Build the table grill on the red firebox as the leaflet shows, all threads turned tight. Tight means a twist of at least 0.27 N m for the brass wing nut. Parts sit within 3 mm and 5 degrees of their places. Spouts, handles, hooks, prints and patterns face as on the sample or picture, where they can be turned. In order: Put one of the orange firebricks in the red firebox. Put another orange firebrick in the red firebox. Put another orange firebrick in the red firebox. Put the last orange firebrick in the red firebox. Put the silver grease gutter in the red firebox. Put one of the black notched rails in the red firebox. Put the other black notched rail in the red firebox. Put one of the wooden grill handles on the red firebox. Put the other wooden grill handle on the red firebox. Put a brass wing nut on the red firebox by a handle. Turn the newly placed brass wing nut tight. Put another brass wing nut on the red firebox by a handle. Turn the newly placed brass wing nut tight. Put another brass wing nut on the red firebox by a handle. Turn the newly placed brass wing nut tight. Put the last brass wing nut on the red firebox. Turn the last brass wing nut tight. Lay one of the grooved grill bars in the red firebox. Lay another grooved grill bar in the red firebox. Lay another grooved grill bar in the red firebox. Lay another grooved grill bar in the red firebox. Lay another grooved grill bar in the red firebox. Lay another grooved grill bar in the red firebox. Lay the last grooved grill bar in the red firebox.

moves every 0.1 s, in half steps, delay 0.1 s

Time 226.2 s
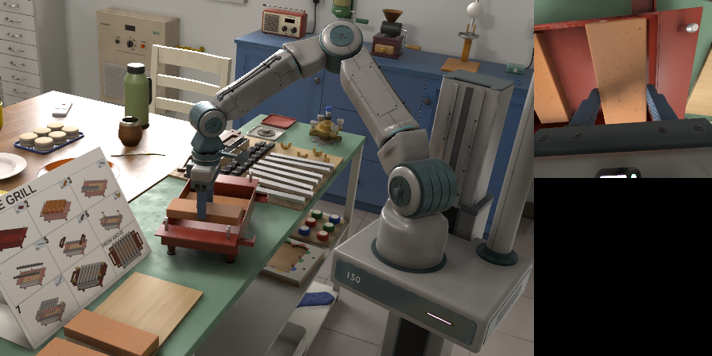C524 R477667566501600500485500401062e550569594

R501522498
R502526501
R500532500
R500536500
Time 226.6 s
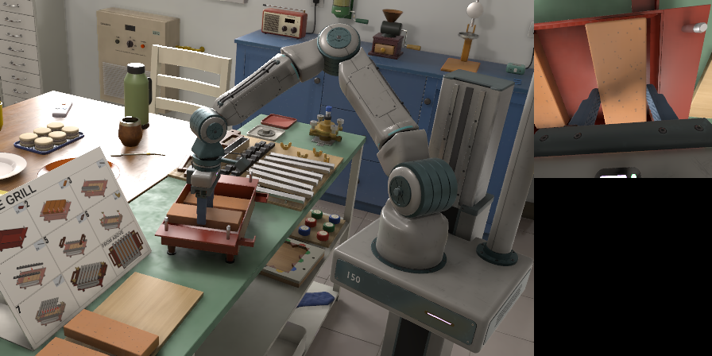C524 R477672566500600499485499401062e548572595

R500536500
R501532498
R501524498
R500518500
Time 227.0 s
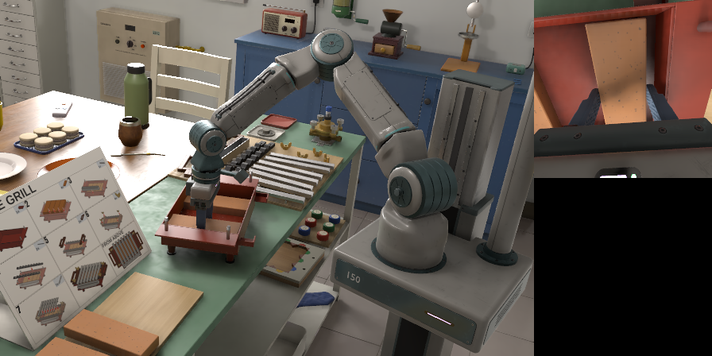C524 R477681565500600499485499401062e545575596

R500508500
hold
hold
R502500501500500500510
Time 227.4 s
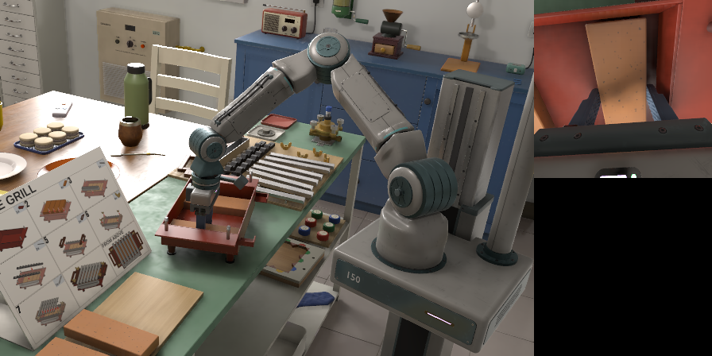C524 R477682565500600499485499401062e545576596

R502500501500500500504
R502488501
R501466498
R500438500
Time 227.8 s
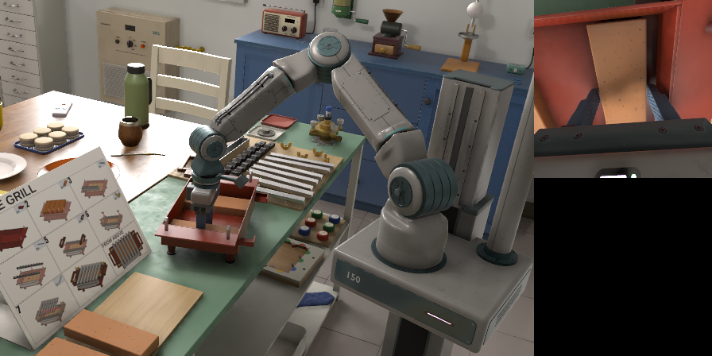C524 R477679566500600499485499401066e546574596

R499416498
R492416477500502500500
R479436444500504500500
R467462413501506498500
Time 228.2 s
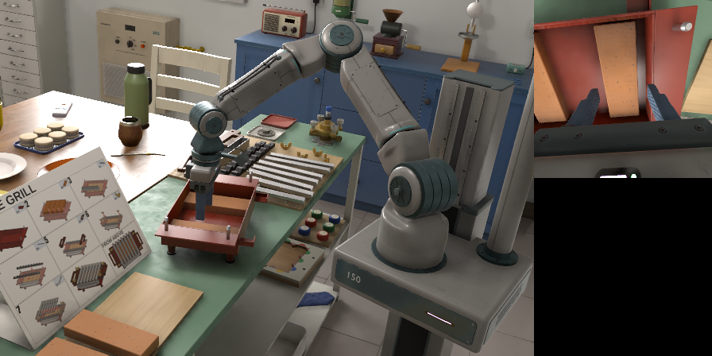C524 R475664561499600499483499401066e549567592

R460478401501508498500
R461488399500508500500
R461494399499508502500
R459498398500508500500
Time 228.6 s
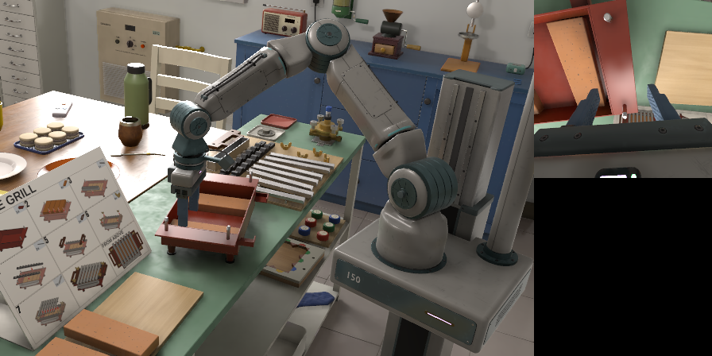C524 R467661541500600500478500402066e537567582

R459502398500508500500
R461506399500508500500
R461506399499508502500
R461508399500506500500
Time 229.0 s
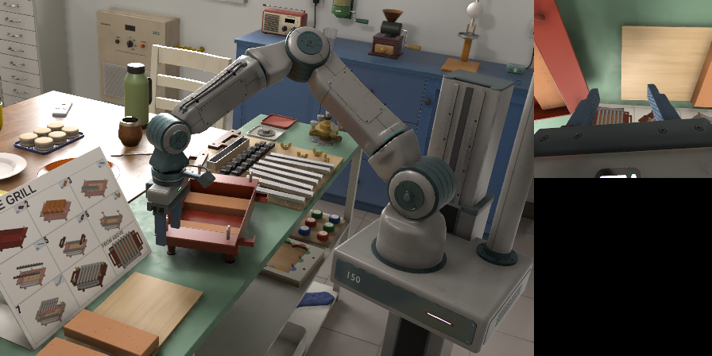C524 R459662520500600500473500404066e525570569

R461512399500506500500
R461516399500508500500
R460520401499508502500
R462524402499508502500
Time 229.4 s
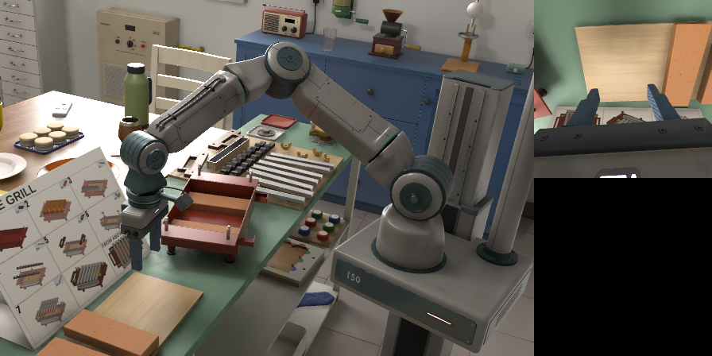C524 R451665500500600500468500405066e513577555

R461530403499508502500
R464538408500508500500
R466546415500506500500
R473552434499504502500
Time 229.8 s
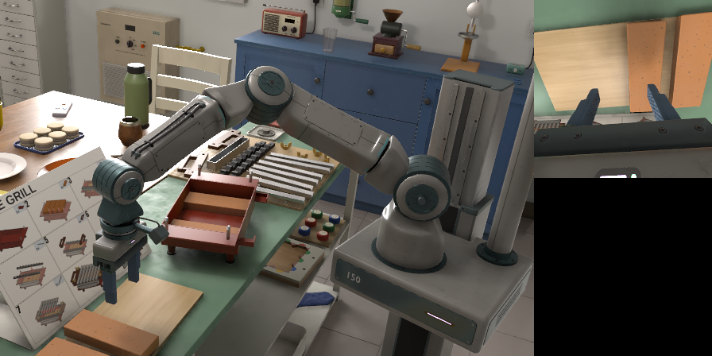C524 R442673479500600500463500407066e505588539

R483550458499504502500
R493538481
R498520493
hold
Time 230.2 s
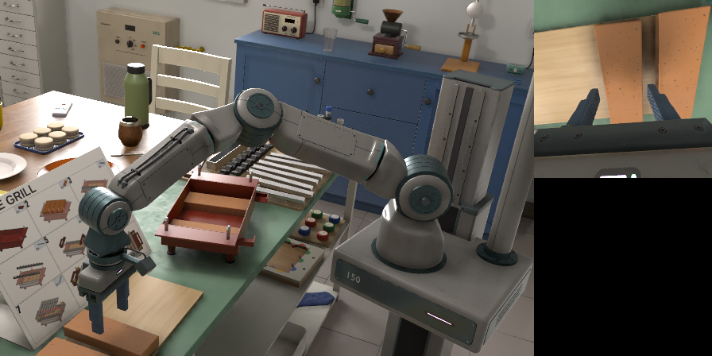C524 R441680475500600500461500408066e502594533

hold
R499508502500500500508
R499516502
R502524501
R502526499
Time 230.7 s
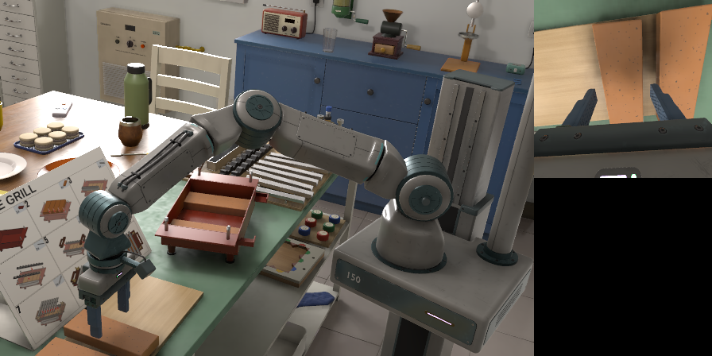C524 R441682476500600500461500408074e501595533

R500524500
R500520500
hold
R502504501
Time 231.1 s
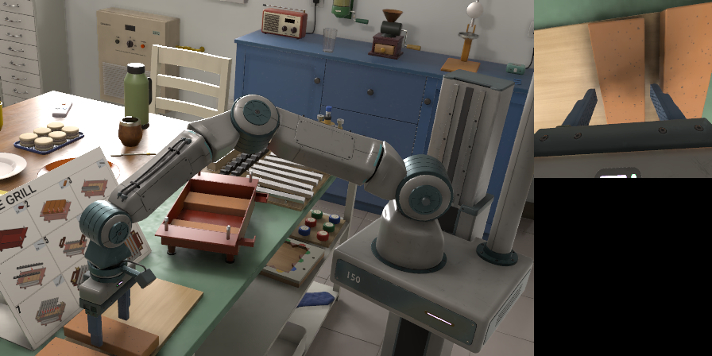C524 R441687475500600500461500408074e501598533

hold
hold
R500500500498500499460
R500500500498500499460
R500500500500500500460
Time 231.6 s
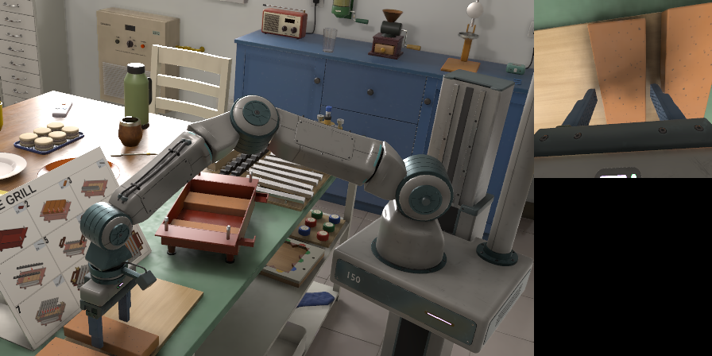C524 R441687475500600499461499408062e501598533

R500500500500500500490
R500488500500500500490
R499466502500500500490
R503438511500498500500
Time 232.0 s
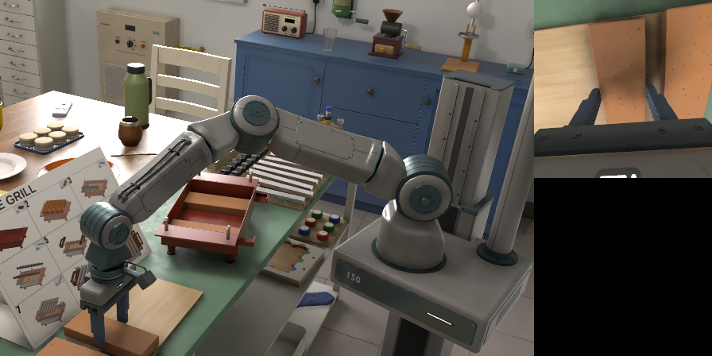C524 R441686476500600499461499408062e501597533

R512416531
R519410556499496502500
R526420574500494500500
R531436588500494500500
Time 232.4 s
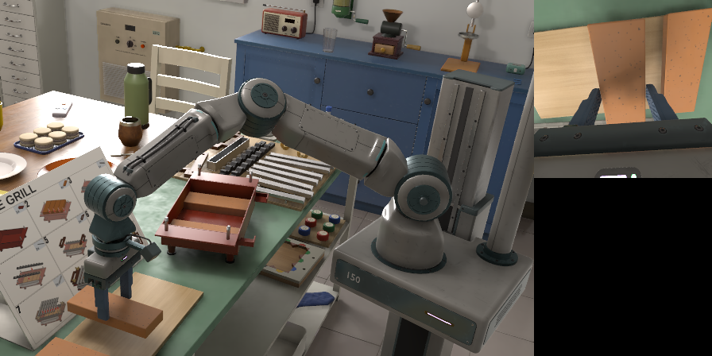C524 R444671483499600499463499407062e507585543

R533450595500494500500
R534456597500494500500
R538462600500494500500
R537468602500494500500
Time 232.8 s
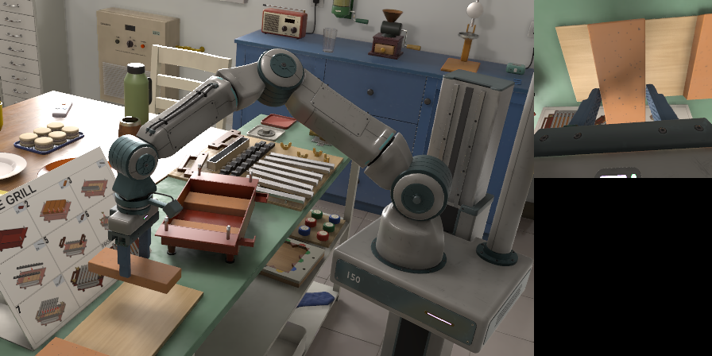C524 R451660505499600499468499405062e516575559

R536474604501494498500
R536476604501494498500
R536482604500494500500e560470559
R536484604500494500500
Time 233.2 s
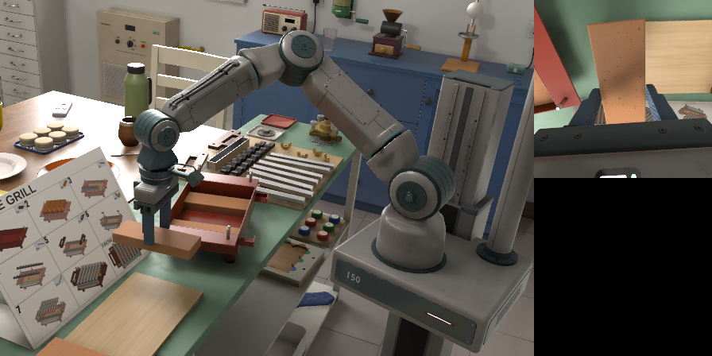C524 R458657523500600499471499404062e528568572

R538486605500492500500
R536490604500492500500
R538492607502494501500
R538496607502494499500
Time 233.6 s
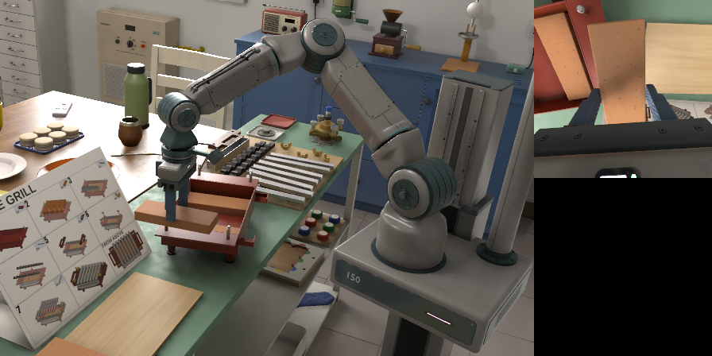C524 R465655544499600499477499403062e541565583

R536500604501494498500
R536504604500494500500
R536510604500494500500
R538516600500494500500
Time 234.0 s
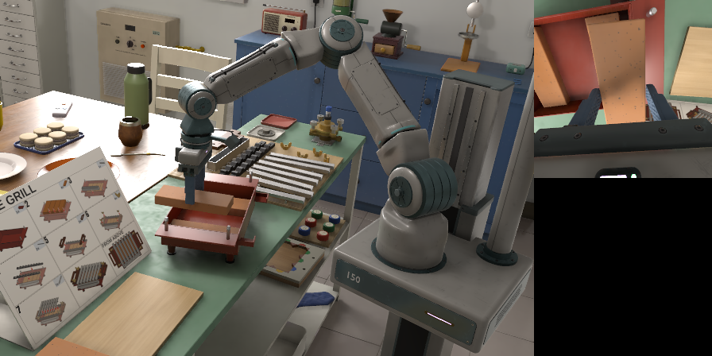C524 R473656566499600499481499402062e553565593

R535526595500494500500
R528534577
R517540549500496500500
R508532523
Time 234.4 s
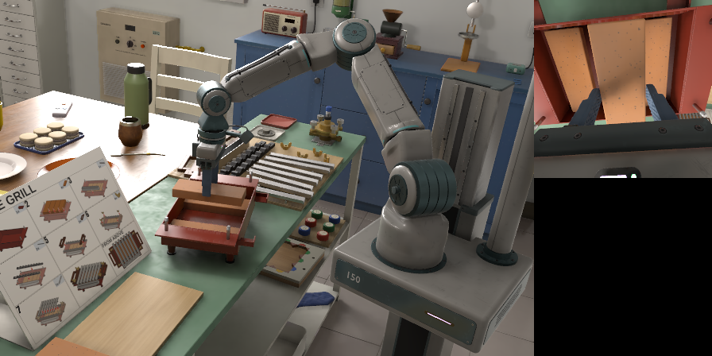C524 R479662583499600499484499401062e559569600

R504516507
hold
hold
hold
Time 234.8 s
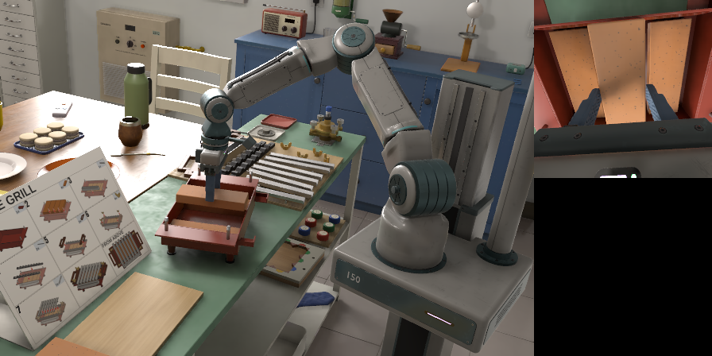C524 R480665585500600499485499401062e559570601

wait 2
R500504500
R498514499
R500526500
R500532500
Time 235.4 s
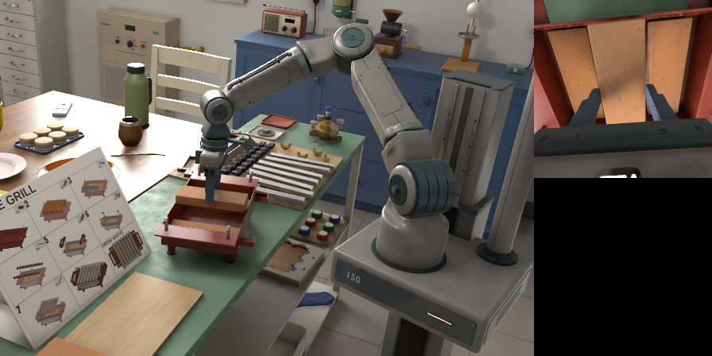C524 R479668585499600499485499401062e558572601

R502538501
R501540498
R501536498
R501530496
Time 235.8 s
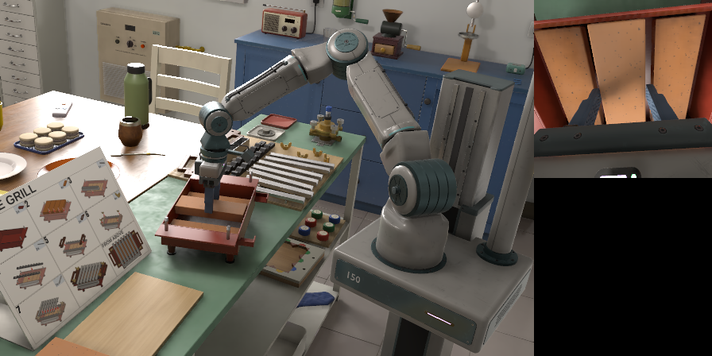C524 R479676585500600499485499401062e555576603

R499516487
R497504474
R494496465
R495494465
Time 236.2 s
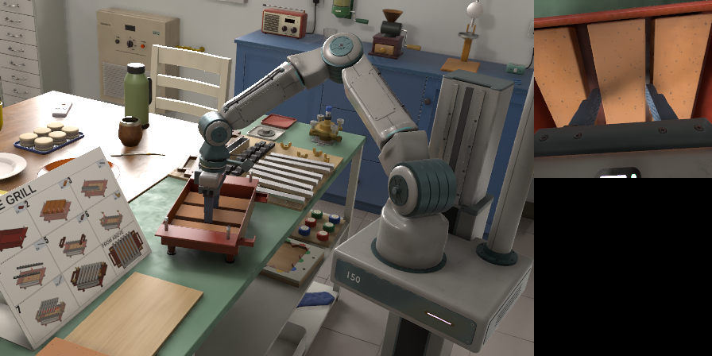C524 R479679582500600499485499401062e553576602

R497496474
R497496480
R499496489
R501496498
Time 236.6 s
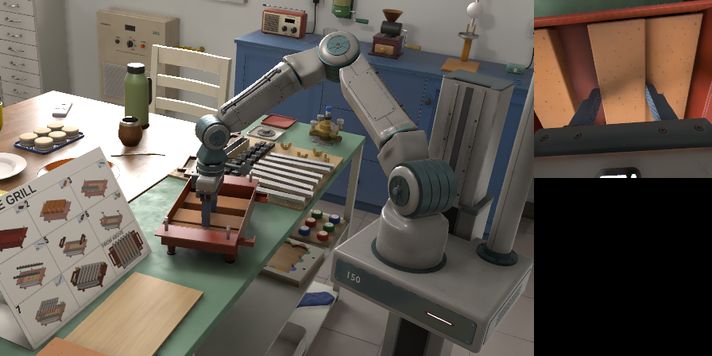C524 R478679577500600499485499401062e551576600

R503496511
R505496526
R505496539
R506496543
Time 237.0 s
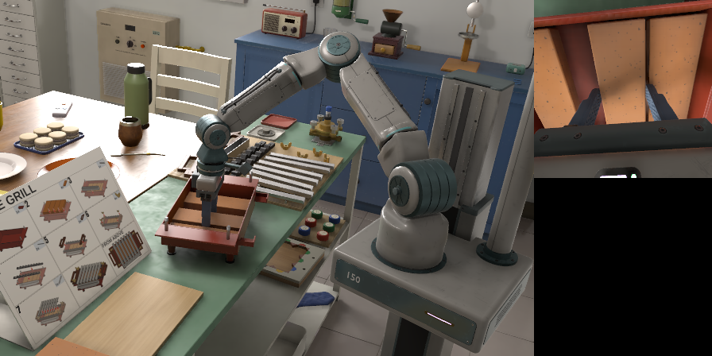C524 R479679580500600499485499401062e553576602

R506498545
R508498544
R508498538
R506496531
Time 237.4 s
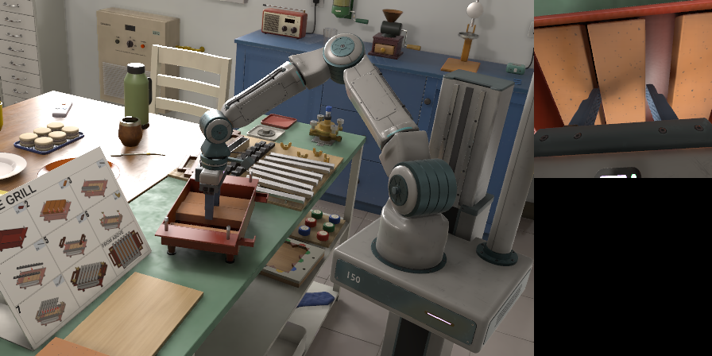C524 R480679589500600499485499401062e556578604

R503496524
R501496517
R502496509
hold
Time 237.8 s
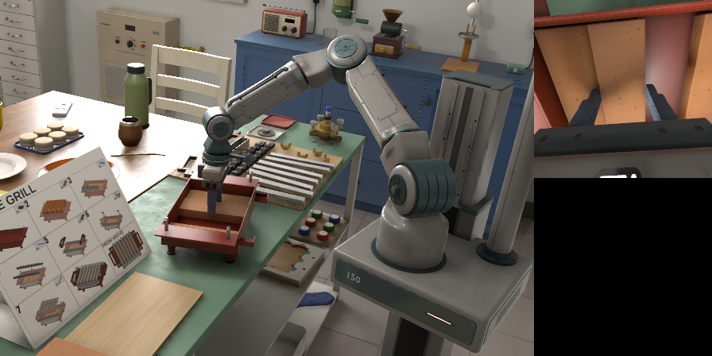C524 R481679593500600499485499401062e558578605

R500498500
R501500498
hold
hold
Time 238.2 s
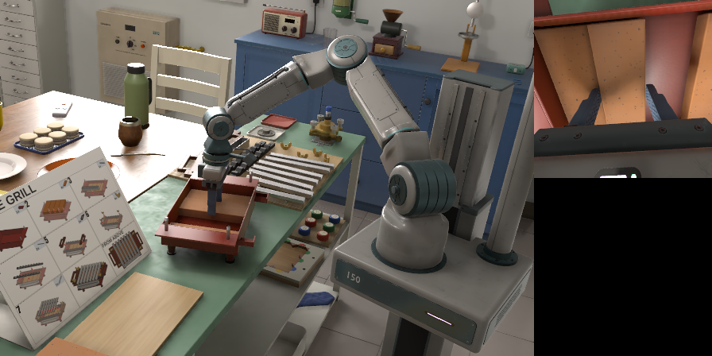C524 R481680593500600499485499401062e557578605

hold
R500500500500500500512
hold
hold
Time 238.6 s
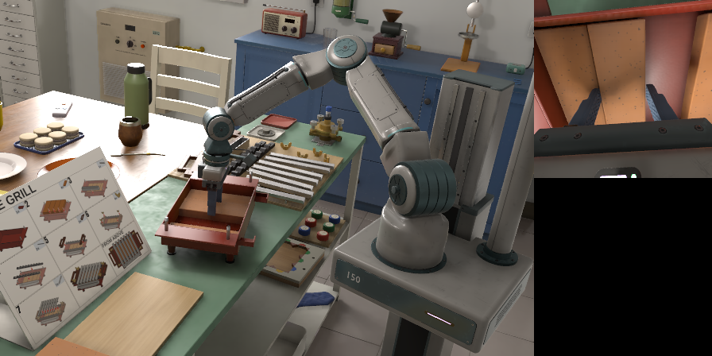C524 R481680593500600500485499401074e557579605

hold
R499488496
R497466489
R489454468500502500500
R480460434500504500500
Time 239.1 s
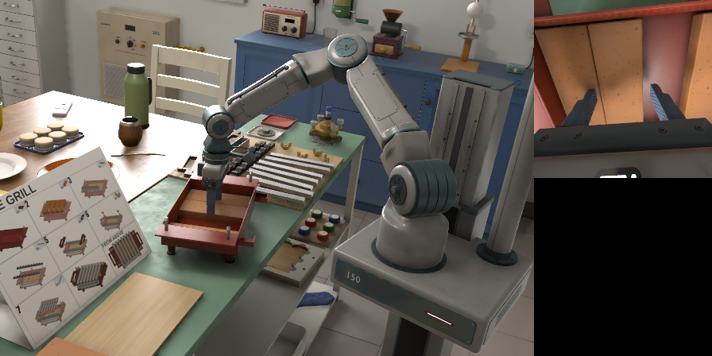C524 R480675592499600499485499401074e558576604

R470472404500504500500
R463480389500504500500
R461486389500504500500
R463490389500506500500
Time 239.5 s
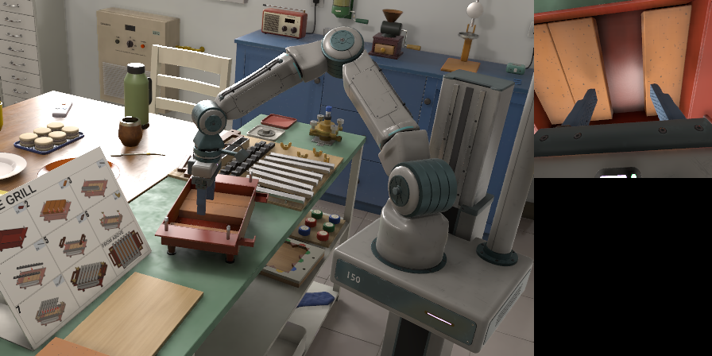C524 R474670573499600500482500402074e548572596

R463494389500506500500
R464494388
R462496387500504500500
R462496387500506500500
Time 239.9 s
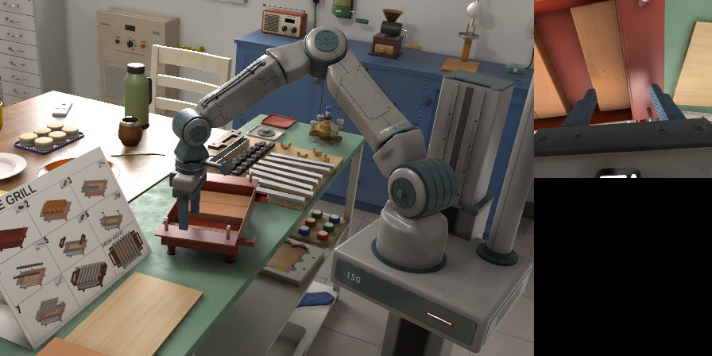C524 R466669550500600500479500402074e536571585

R463498389
R463500389498504499500
R463502389498504501500
R462502387499506502500
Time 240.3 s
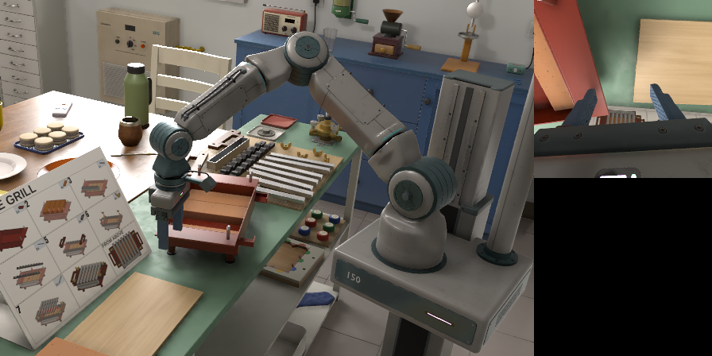C524 R459668528500600499475500403074e524574573

R464502388500506500500
R464504388500504500500
R463506389500504500500
R463506389499504502500
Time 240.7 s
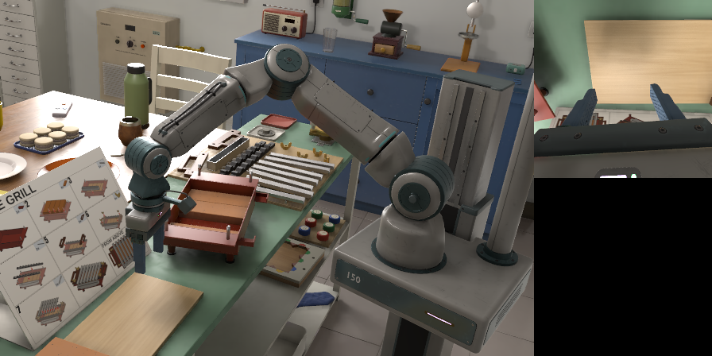C524 R451669505500600500472500404074e513580557

R461508389499506502500
R463510389
R464514388500504500500
R463516389500504500500
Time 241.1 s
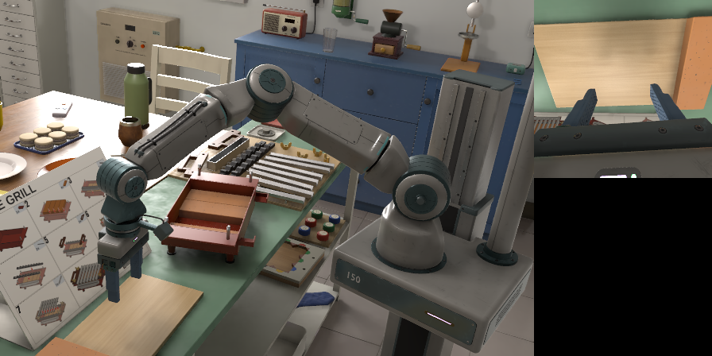C524 R443671480500600499469500405074e504588538

R464520394500506500500
R465524396499506502500
R472530411
R479536436499502502500
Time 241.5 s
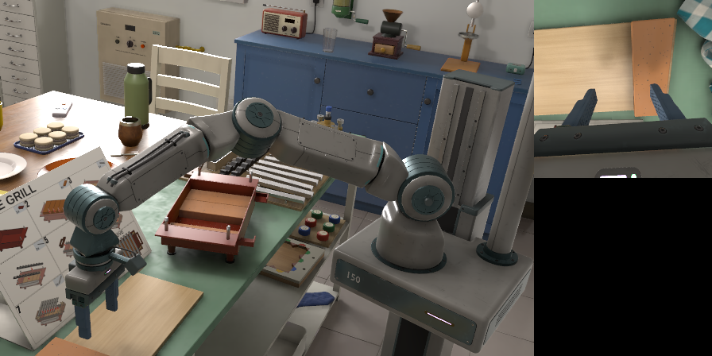C524 R436675461500600499465499406074e501601517

R487530465
R494516486
hold
hold
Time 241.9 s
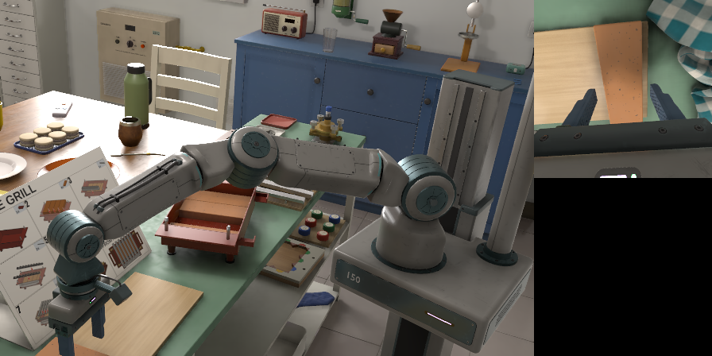C524 R434680454500600499465499406074e500606511

R499512502
R499526502
R500536500
R500530500
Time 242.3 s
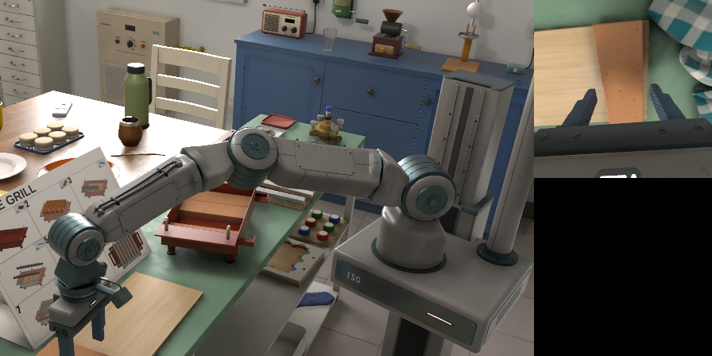C524 R434683455500600499465499406074e500608511

R500518500
hold
hold
hold
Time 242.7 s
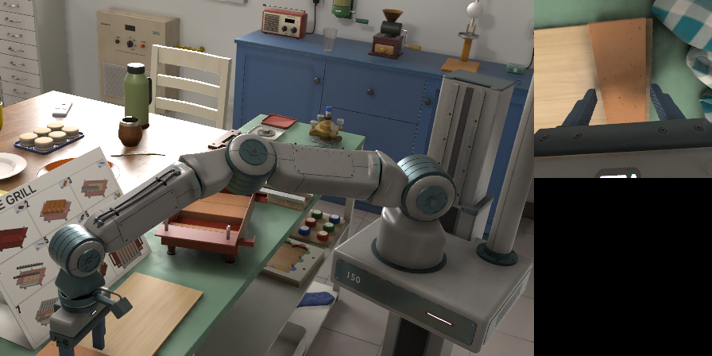C524 R434687455499600499465499406074e500610511

R502500499500502500460
R502500499500502500460
R500500500500500500460
R500500500500500500490
R500496500500500500490
R499476502500500500490
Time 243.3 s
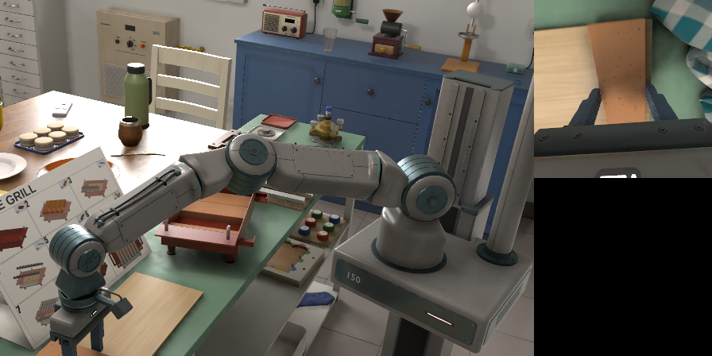C524 R434687454500600499464499407062e500609511

R502450507
R508424523500498500500
R518412547
R526418570500496500500
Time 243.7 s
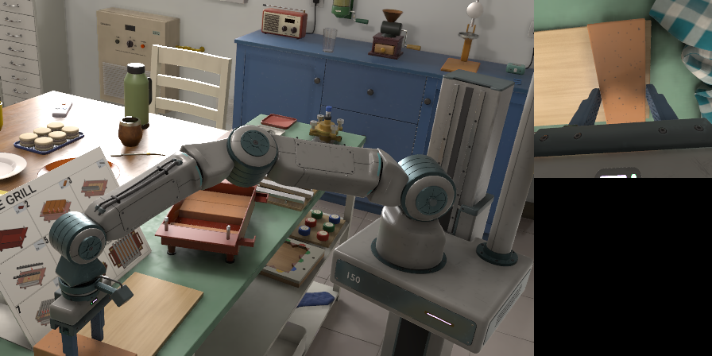C524 R436675459500600500465499406062e501600517

R529430586498496499500
R533446595500494500500
R536454600
R537460602500494500500
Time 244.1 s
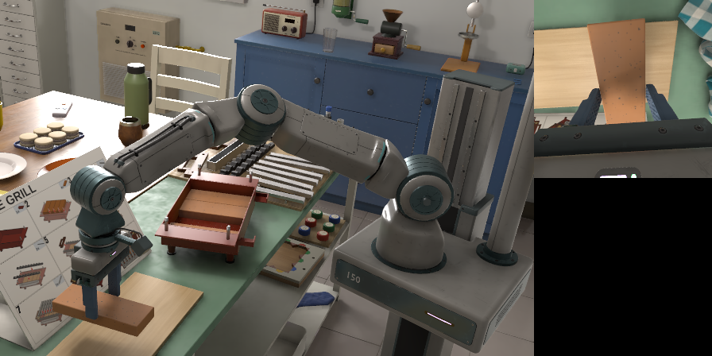C524 R441664475499600499468499405062e505586537

R538466605
R538472605501494498500
R538476605501494498500e548454578
R538478605500494500500
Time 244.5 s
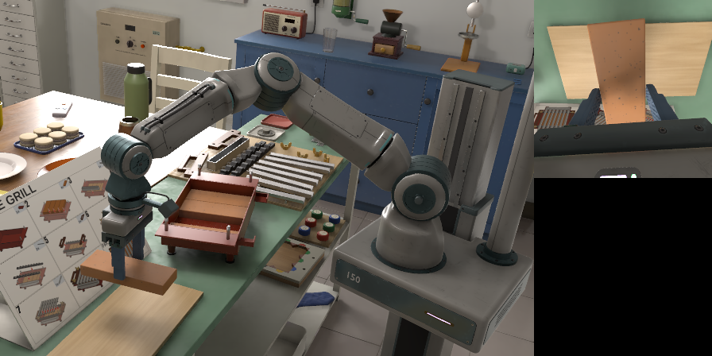C524 R449659496500600499472499404062e514576555

R538480607500496500500
R538484607500496500500
R536486604500496500500
R538488607500494500500
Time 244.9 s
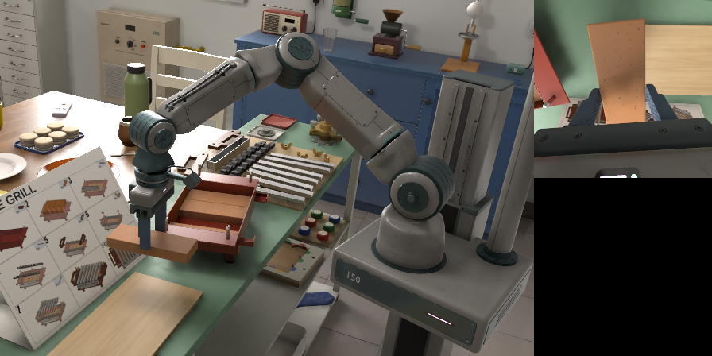C524 R458655520499600499475499403062e526569570

R538490607
R540494607501496498500
R540498605501496498500
R538500605500494500500
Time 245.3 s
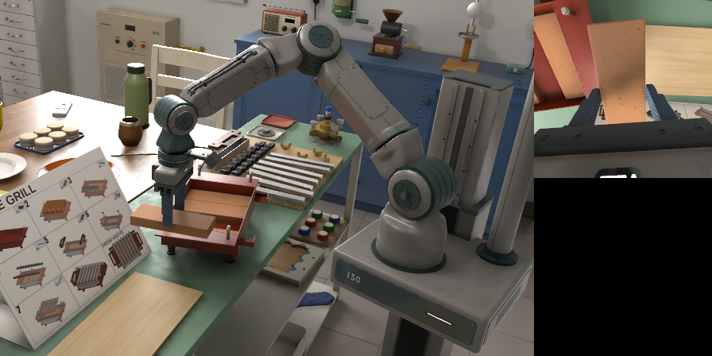C524 R464655539500600499478499402062e538566582

R538502607502494501500
R538508607502494501500
R538514605
R536522600500496500500
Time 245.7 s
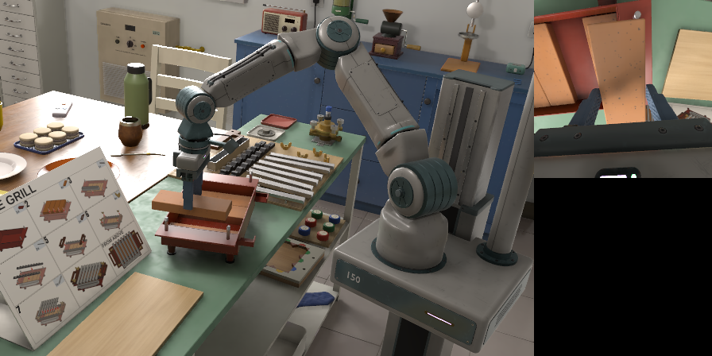C524 R473657563499600500483500402062e550565592

R532528590500496500500
R523536563
R514538537501498498500
R506524514
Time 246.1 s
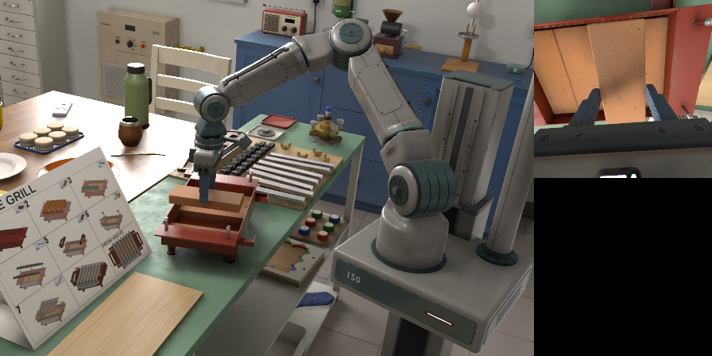C524 R478663576499600499484499401062e556569598

hold
hold
R501496498
hold
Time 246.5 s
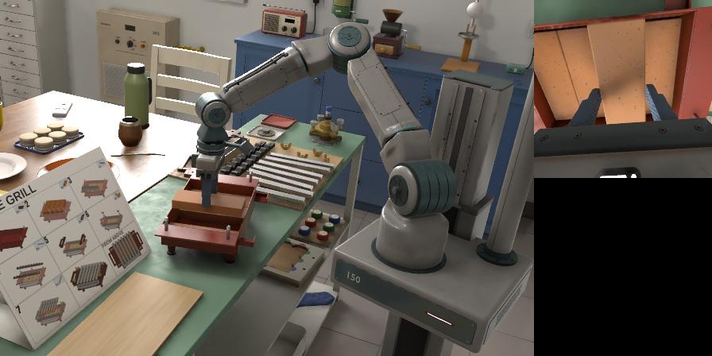C524 R478665577500600500485500401062e556570598

R501500498
R501506498499500502500
R501514498
R502522501
R502528501
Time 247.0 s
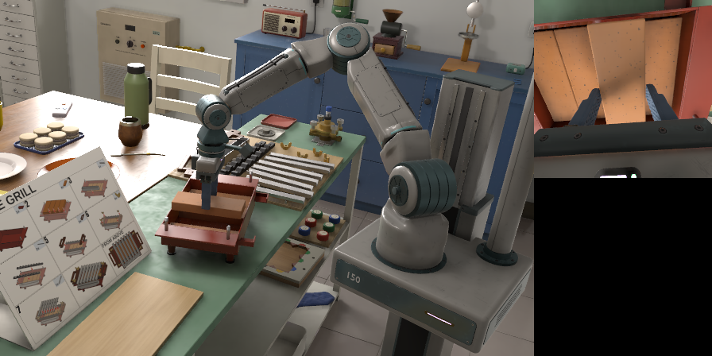C524 R478668577499600499485499401062e555571599

R500534500
R501536498
R500532500
R502526501
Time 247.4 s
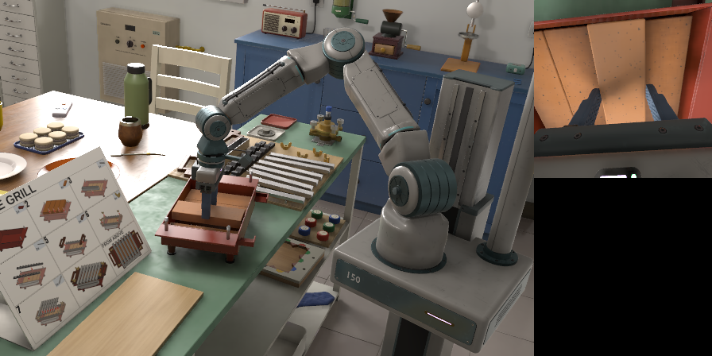C524 R478675577499600499485499401062e553575600

R502520501
R501514498
hold
hold
